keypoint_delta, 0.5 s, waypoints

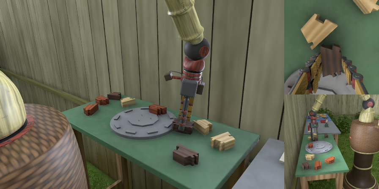R 135 375 744, -13 99 9, -31 5 -95, 46. Base. Camera 416, -2 33 94, 100 5 0

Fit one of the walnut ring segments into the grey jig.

R498458503500501493500500509
